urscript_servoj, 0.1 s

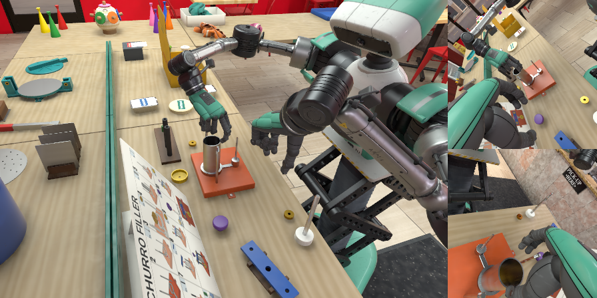R joints 109 34 -94 76 133 -88 -82, 526 -89 178, -1 -1 -100, -56 83 0, 64, tips 15 7 124, 24 86 125, 6 86 125, -10 41 65, -22 40 58. L joints 98 57 -53 93 119 -99 -42, 484 217 316, 0 0 -100, -3 100 0, 45, tips 15 -17 124, 23 -77 125, 6 -77 125, -10 -40 66, -21 -39 59. Torso joints 203. Base. Camera 736 607 690, -26 -74 -62, -95 30 4
servoj([1.9100, 0.5961, -1.6323, 1.3261, 2.3201, -1.5437, -1.4297]) # right
rq_move(84) # right
set_thumb([0.015, 0.007, 0.124]) # right
set_index([0.024, 0.086, 0.125]) # right
set_middle([0.006, 0.086, 0.125]) # right
set_ring([-0.010, 0.041, 0.065]) # right
set_little([-0.022, 0.040, 0.058]) # right
servoj([1.7145, 0.9981, -0.9309, 1.6222, 2.0818, -1.7284, -0.7314]) # left
rq_move(137) # left
set_thumb([0.015, -0.017, 0.124]) # left
set_index([0.023, -0.077, 0.125]) # left
set_middle([0.006, -0.077, 0.125]) # left
set_ring([-0.010, -0.040, 0.066]) # left
set_little([-0.021, -0.039, 0.059]) # left
set_torso([0.203])
set_base([0.000, 0.000, 0.0000])

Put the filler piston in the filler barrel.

servoj([1.9882, 0.6180, -1.5960, 1.4181, 2.3603, -1.5433, -1.2891]) # right
rq_move(90) # right
set_thumb([0.015, 0.009, 0.124]) # right
set_middle([0.006, 0.084, 0.125]) # right
set_ring([-0.010, 0.040, 0.066]) # right
set_little([-0.021, 0.039, 0.059]) # right
servoj([1.7139, 1.0003, -0.9302, 1.6256, 2.0826, -1.7269, -0.7304]) # left
rq_move(136) # left
set_thumb([0.015, -0.016, 0.124]) # left
set_ring([-0.010, -0.040, 0.067]) # left
set_base([0.000, 0.000, 0.0001])
